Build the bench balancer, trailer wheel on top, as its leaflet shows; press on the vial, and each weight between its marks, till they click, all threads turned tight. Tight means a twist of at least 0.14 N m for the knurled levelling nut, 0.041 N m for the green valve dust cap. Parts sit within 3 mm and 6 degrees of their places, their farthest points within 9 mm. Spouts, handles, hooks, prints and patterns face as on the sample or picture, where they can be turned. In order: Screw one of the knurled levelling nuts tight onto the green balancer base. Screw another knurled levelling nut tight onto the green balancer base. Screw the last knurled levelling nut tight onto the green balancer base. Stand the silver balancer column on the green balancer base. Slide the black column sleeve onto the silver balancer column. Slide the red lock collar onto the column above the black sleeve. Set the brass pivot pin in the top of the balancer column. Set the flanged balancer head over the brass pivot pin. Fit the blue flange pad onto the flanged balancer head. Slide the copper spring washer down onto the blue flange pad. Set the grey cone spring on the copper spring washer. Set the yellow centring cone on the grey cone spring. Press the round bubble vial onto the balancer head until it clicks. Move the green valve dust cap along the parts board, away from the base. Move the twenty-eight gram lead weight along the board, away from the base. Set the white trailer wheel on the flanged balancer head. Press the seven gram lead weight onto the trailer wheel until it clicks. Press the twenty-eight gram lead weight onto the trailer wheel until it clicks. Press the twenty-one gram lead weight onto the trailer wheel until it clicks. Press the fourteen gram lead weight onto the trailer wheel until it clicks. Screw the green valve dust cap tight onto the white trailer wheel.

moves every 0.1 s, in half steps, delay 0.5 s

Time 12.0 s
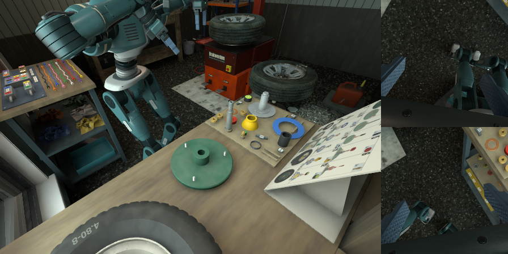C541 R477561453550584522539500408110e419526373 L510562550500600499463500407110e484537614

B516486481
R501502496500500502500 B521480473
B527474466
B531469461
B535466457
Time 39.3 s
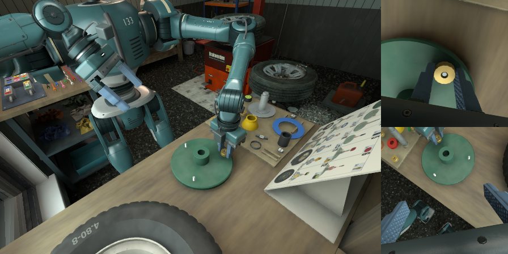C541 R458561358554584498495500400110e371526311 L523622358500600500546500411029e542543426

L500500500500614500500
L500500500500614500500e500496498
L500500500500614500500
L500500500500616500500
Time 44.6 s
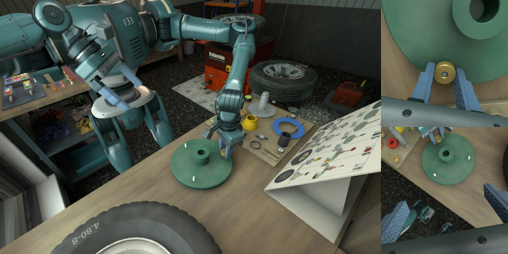C541 R458561358554584498495500400110e371526311 L524623358500600499463501593029e543544427

L500500500500614500500
L500500502500614500500
L500500502500614500500
L500500502500614500500
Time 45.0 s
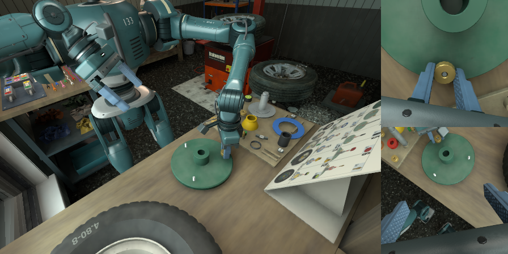C541 R458561358554584498495500400110e371526311 L524623358500600499503501600029e542545427

L500500502500612500500
L500500502500614500500
L500500502500614500500e500490498
L500500502500614500500
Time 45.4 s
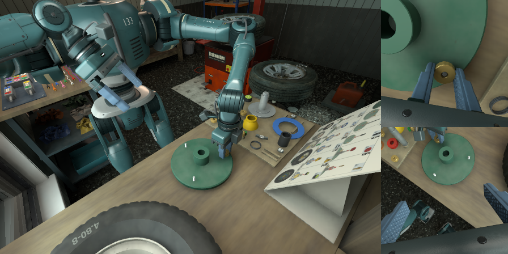C541 R458561358554584498495500400110e371526311 L523623358500600500582500558029e542544427

L500500502500614500500
L500500502498614500500
L500500502498614500500
L502500502500614500500
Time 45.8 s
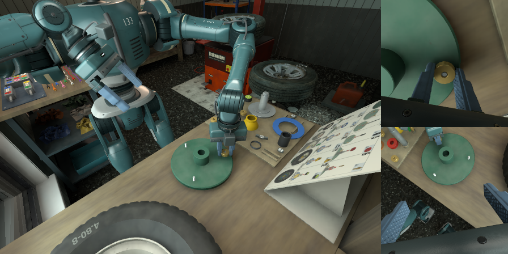C541 R458561358554584498495500400110e371526311 L523623358500600500598500480029e542543426

L502500502500614500500
L502500502500614500500
L500500500500618500500e500494500
L498500500500618500500
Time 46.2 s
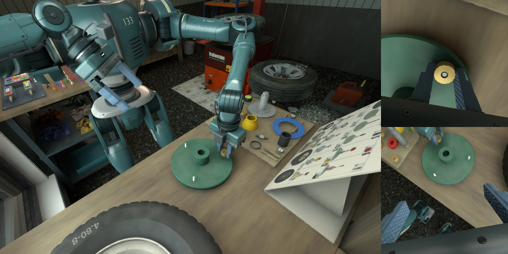C541 R458561358554584498495500400110e371526311 L523623358500600500553500415029e542543426

L498500502500618500500
L500500502500618500500
L500500500498616500500
L500500500498592500500
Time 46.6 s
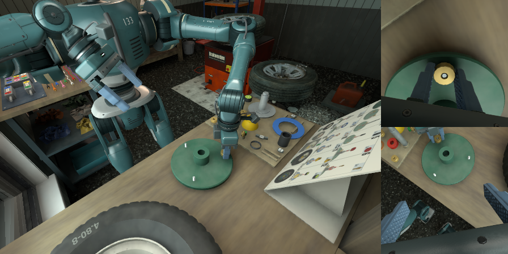C541 R458561358554584498495500400110e371526311 L524623358500600500486500401030e542544427

L500500500500548500500
L500500500500514500500
hold
hold
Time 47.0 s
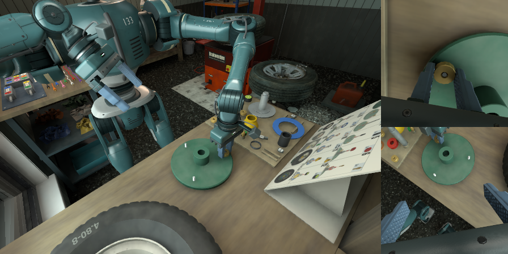C541 R458561358554584498495500400110e371526311 L523623358500600500413500451030e542543426

L500500500500502500514
hold
hold
hold
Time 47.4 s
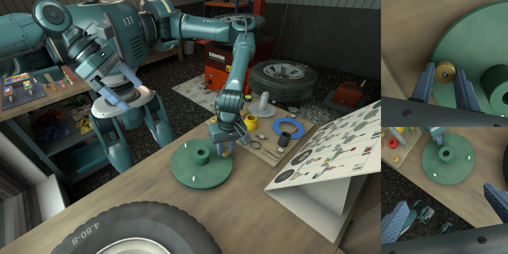C541 R458561358554584498495500400110e371526311 L523623358500600500402500480029e542543426

hold
hold
L500478502500496500500e503480506
L499454508500488500504
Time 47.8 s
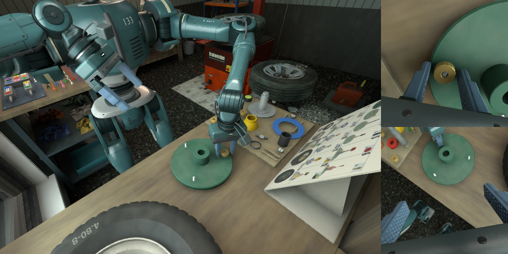C541 R458561358554584498495500400110e371526311 L523623358500600500402500480043e542543426

L498438525500460500500
L496436545500428500500
L494442560500406500500
L493452564502400502500
L494458566502394502500e511474561
L493458564502394500500
